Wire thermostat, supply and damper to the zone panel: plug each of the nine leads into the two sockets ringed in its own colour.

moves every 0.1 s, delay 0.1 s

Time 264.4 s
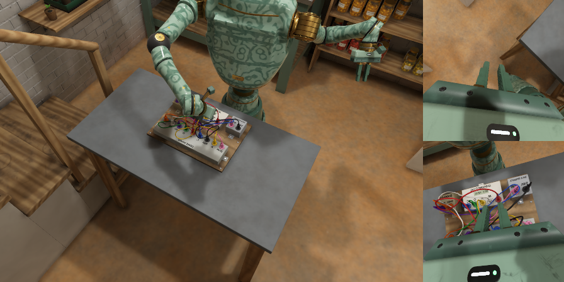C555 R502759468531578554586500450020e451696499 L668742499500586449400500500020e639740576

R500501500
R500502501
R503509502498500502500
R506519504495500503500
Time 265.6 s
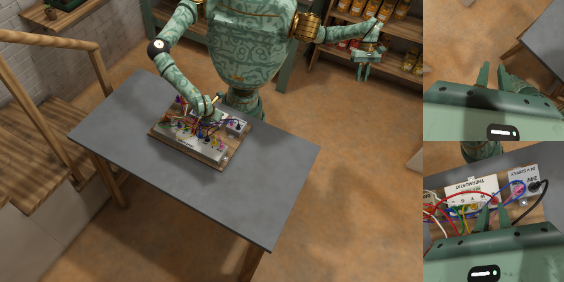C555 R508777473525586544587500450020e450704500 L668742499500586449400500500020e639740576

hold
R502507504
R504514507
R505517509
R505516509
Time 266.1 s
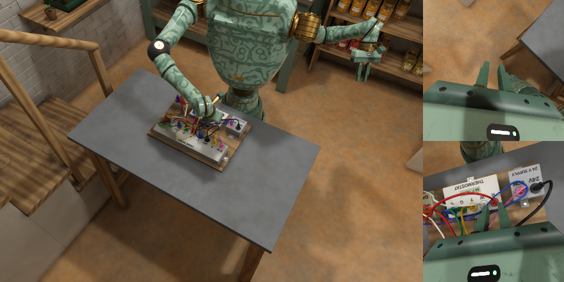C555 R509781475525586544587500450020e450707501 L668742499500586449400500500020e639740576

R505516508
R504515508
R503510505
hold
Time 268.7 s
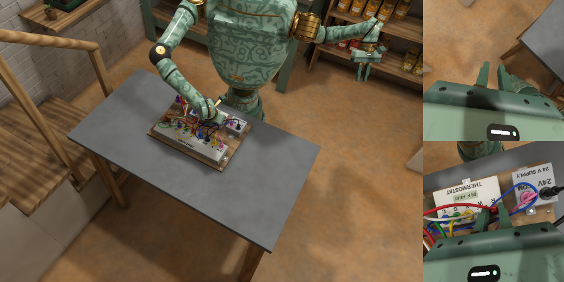C555 R511788479525586544586500450021e450711501 L668742499500586449400500500020e639740576

hold
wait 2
R499496499
R498489496
R496484493
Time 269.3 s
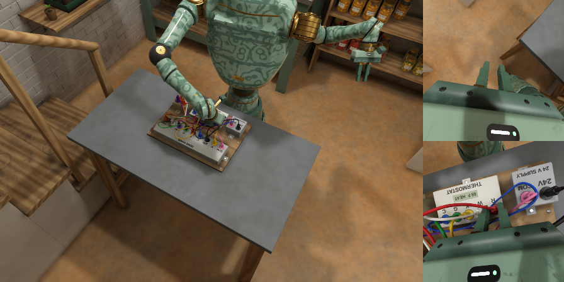C555 R511787479525586544586500450020e450711501 L668742499500586449400500500020e639740576

R495483492
R495483493
R496483493
R496479493
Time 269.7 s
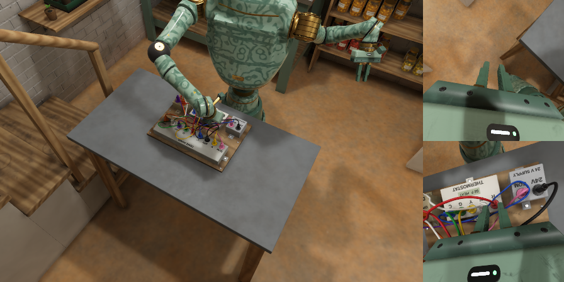C555 R509780475525586544586500450020e449705500 L668742499500586449400500500020e639740576

R497474495
R494464496499500500500
R488453496497500501500
R477449497495500503500
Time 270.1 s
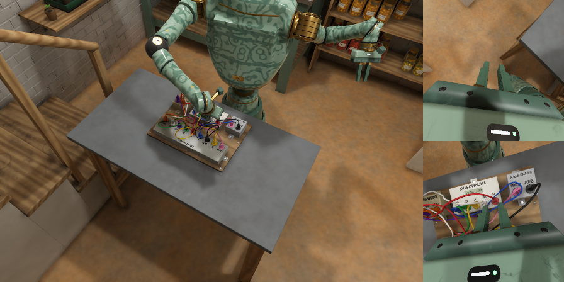C555 R507767472525587542586500450020e446696501 L668742499500586449400500500020e639740576

R463455499494500504500
R451466502493500505500
R444476504492500505500
R440482506492500505500
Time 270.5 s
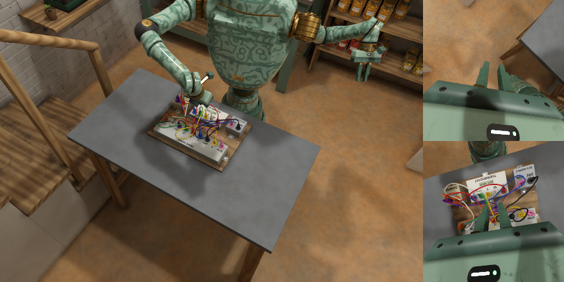C555 R490749472520592533586500449020e434683512 L668742499500586449400500500020e639740576

R439487507493499505500
R438490507493499505500
R438492507493500505500
R437493508493500505500
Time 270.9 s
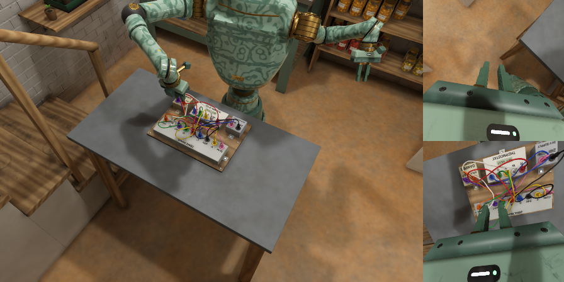C555 R464744474513597522587499450020e422678527 L668742499500586449400500500020e639740576

R437494508493500505500
R437495508492500506500
R436496508491500507500
R445496507491500506500
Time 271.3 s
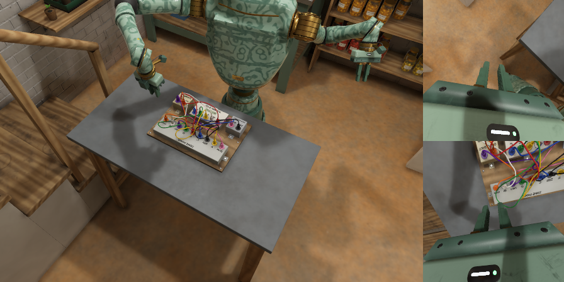C555 R438741477507599510586499450020e415677542 L668742499500586449400500500020e639740576

R460498505492500506500e493499524
R476499503495500504500
R490500501498500502500
hold
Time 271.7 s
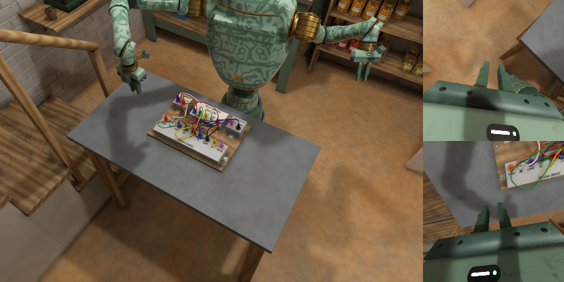C555 R423740478501600501586500450020e412677549 L668742499500586449400500500020e639740576

hold
hold
hold
hold
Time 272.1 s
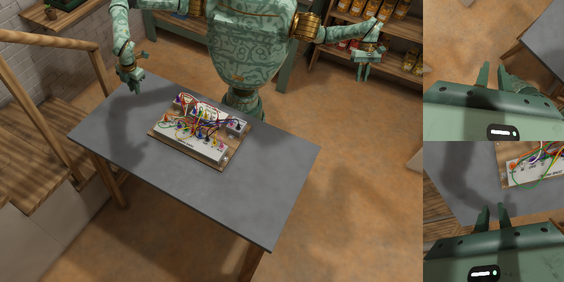C555 R423740478500600500586500450020e412677549 L668742499500586449400500500020e639740576

hold
hold
hold
hold
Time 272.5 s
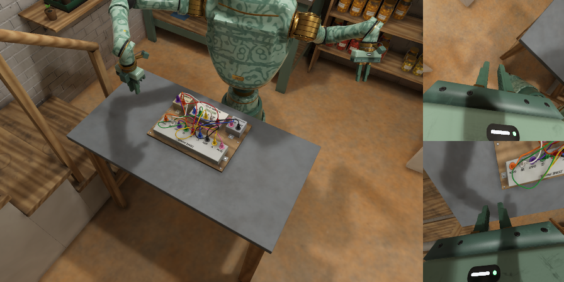C555 R423741478500600501586500450020e412677549 L668742499500586449400500500020e639740576

done
